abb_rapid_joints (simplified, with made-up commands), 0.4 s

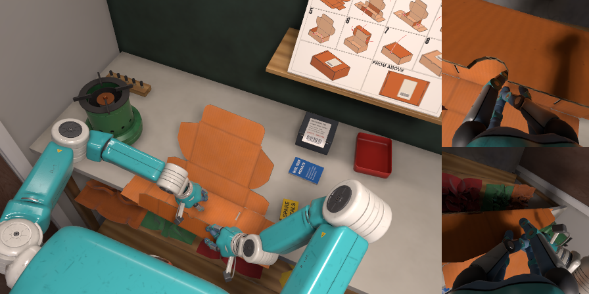R joints 115 40 -135 135 157 28 -42, 330 -47 926, 21 67 -71, 39 61 69, 0, tips 0 21 111, 18 0 131, 0 25 130, -15 0 130. L joints 78 38 -85 110 63 -67 58, 434 55 882, 27 -19 -94, -76 56 -33, 0, tips 0 -21 112, 19 0 130, 0 -24 129, -18 0 130. Torso joints 455. Base. Camera -75 -228 1945, 56 23 -80, 39 -92 1
T_ROB_R: MoveAbsJ [114.7,39.6,-135.4,135.2,156.9,28.2,-41.6], v10, fine, tool0;
T_ROB_R: g_MoveTo 0.0;
T_ROB_R: Set_thumb [0.0,21.3,110.6];
T_ROB_R: Set_index [18.2,0.0,130.7];
T_ROB_R: Set_middle [0.0,24.8,130.2];
T_ROB_R: Set_ring [-14.7,0.0,130.3];
T_ROB_L: MoveAbsJ [78.2,38.0,-84.5,109.8,62.5,-66.8,57.6], v10, fine, tool0;
T_ROB_L: g_MoveTo 0.0;
T_ROB_L: Set_thumb [0.0,-21.3,112.1];
T_ROB_L: Set_index [19.4,0.0,130.0];
T_ROB_L: Set_middle [0.0,-23.7,129.5];
T_ROB_L: Set_ring [-17.9,0.0,130.4];
Set_torso [455.2];
Set_base [0.0,0.0,0.0];

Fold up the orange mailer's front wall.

T_ROB_R: MoveAbsJ [106.1,48.6,-138.7,139.8,143.4,26.0,-49.7], v200, fine, tool0;
T_ROB_R: Set_thumb [0.0,22.5,109.5];
T_ROB_R: Set_index [18.5,0.0,130.6];
T_ROB_R: Set_middle [0.0,22.6,129.5];
T_ROB_R: Set_ring [-28.7,0.0,130.8];
T_ROB_L: MoveAbsJ [77.4,37.6,-85.0,108.9,62.6,-66.1,57.1], v20, fine, tool0;
T_ROB_L: Set_thumb [0.0,-21.7,111.9];
T_ROB_L: Set_index [21.3,0.0,130.6];
T_ROB_L: Set_middle [0.0,-19.5,128.9];
T_ROB_L: Set_ring [-17.6,0.0,131.1];
Set_torso [452.7];
Set_base [0.1,0.0,0.0];
